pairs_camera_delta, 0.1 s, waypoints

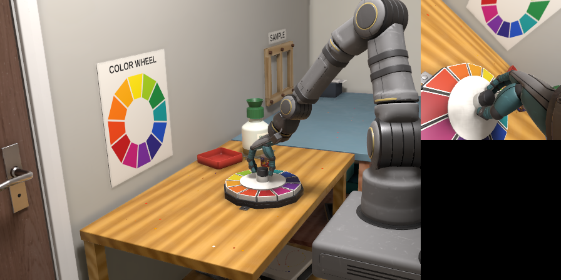R 144 84 1380, 7 96 28, -74 -14 66, 41, tips 12 12 104, 18 66 105, 3 66 105. Base. Camera 552, -6 -96 -29

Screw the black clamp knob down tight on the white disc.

position x=-1 y=-2 z=+0 rotation rx=-0.5 ry=-11.2 rz=-2.6 grip=-1 thumb thumb_x=+0 thumb_y=+0 thumb_z=+0 index index_x=+0 index_y=+0 index_z=+0 middle middle_x=+0 middle_y=+1 middle_z=+0 | base forward=+0 left=+1 turn_left=+0.0
